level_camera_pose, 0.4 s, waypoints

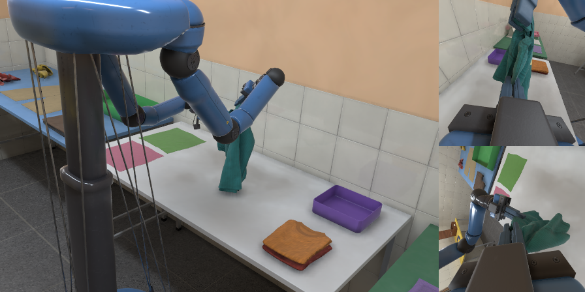R 111 559 1719, -56 67 49, 79 61 7, 7. L 62 665 1751, 80 26 -54, -57 5 -82, 6. Base. Camera 953, 2 40 91, 100 -5 0
R528640680444567549579561507007 L516666688580526446443505418006 B500500500

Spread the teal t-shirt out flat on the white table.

R530640678444567549579561507007 L512657692582540459449516415005
